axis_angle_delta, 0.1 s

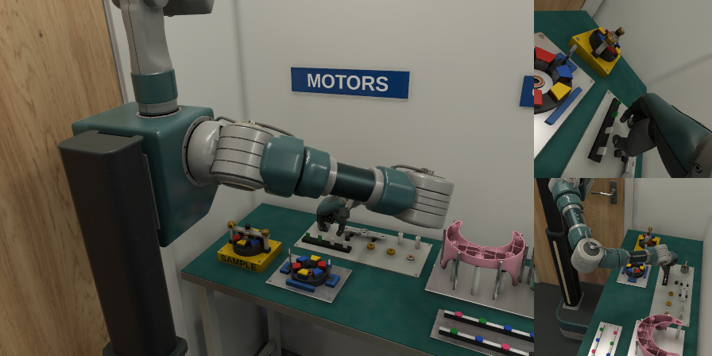R 525 -160 58, 24 2 -97, 10 99 5, 14, tips 15 26 124, 15 68 126, 6 43 74, -10 40 66, -21 39 60. Base. Camera -541 -541 737, 80 44 -41, 46 -89 -7

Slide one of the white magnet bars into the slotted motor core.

position: 0.0 0.0 -0.1; rotation: 0.13 0.10 0.99 0.5; gripper: 1.4; thumb: 0.1 0.0 0.0; index: 0.0 0.0 0.0; middle: 0.0 0.0 0.0; ring: 0.0 0.0 0.0; little: 0.0 0.0 0.0
base: 0.0 0.0 0.0
